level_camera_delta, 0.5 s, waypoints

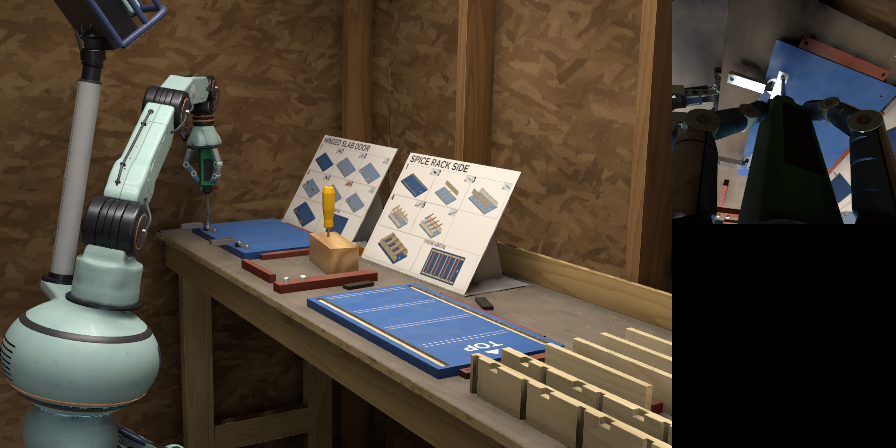R -368 384 2627, 3 100 0, 95 -2 30, 39, tips 0 -24 145, 23 15 145, -28 15 146. Base. Camera 548, 0 19 98, 100 0 0

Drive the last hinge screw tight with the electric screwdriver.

R500507500500500500485t499515494i463488478m543487474 B500500500
